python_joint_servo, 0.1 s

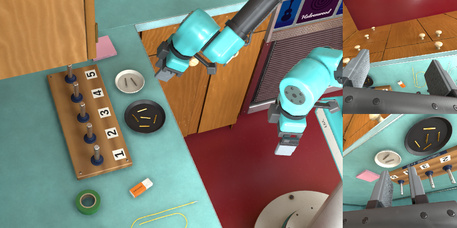R joints -10 29 106 -50 37 58, 681 -238 133, 37 -10 -92, 23 97 -1, 29. L joints -39 18 116 -18 60 38, 447 39 206, 0 0 -100, 22 98 0, 94. Camera 934 669 1301, -18 -54 -82, -98 19 8
right.servo_j([-0.180, 0.502, 1.844, -0.875, 0.654, 1.017])
right.gripper.move(0.029)
left.servo_j([-0.685, 0.321, 2.017, -0.311, 1.053, 0.656])
left.gripper.move(0.094)

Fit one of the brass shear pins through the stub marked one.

right.servo_j([-0.191, 0.548, 1.938, -1.224, 0.543, 1.377])
right.gripper.move(0.010)
